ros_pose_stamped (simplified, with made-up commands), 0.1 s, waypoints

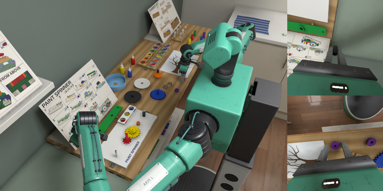R 325 -452 25, 0 1 -100, -9 100 1, 46. L 555 358 156, 39 0 -92, -1 100 0, 17. Base. Camera 5 812 1050, 32 -66 -68, -90 -44 0
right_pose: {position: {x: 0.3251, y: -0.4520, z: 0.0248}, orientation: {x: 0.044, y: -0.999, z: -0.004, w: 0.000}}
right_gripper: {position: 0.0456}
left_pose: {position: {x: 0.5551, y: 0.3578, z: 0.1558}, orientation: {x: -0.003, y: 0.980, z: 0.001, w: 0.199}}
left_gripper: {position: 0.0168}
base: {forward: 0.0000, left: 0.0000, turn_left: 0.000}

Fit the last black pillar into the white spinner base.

right_pose: {position: {x: 0.3252, y: -0.4516, z: 0.0164}, orientation: {x: 0.044, y: -0.999, z: -0.004, w: 0.000}}
left_pose: {position: {x: 0.5551, y: 0.3582, z: 0.1557}, orientation: {x: -0.003, y: 0.980, z: -0.001, w: 0.201}}
left_gripper: {position: 0.0000}
base: {forward: 0.0000, left: 0.0001, turn_left: 0.000}
